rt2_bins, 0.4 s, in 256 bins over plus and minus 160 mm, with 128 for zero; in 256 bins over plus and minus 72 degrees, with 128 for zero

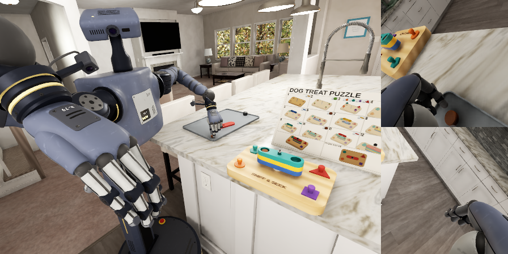R 366 -439 1233, 0 0 -100, 100 0 0, 96, tips 15 -12 123, 21 106 124, 4 106 125, -13 107 122, -28 104 102. L 297 333 942, 0 0 -100, -50 87 0, 18, tips 15 -24 124, 15 -70 125, 6 -44 74, -10 -40 66, -21 -39 59. Base. Camera 540 -584 1409, -35 85 -40, 94 34 -9

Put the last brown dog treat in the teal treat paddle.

0 128 128 128 128 128 128 0 128 128 128 128 128 128 128 128 128 128 128 128 128 128 128 128 128 122 128 128 128 226 128 124 128 128 133 128 127 128 128 128 128 129 128 128 129 128 128 128
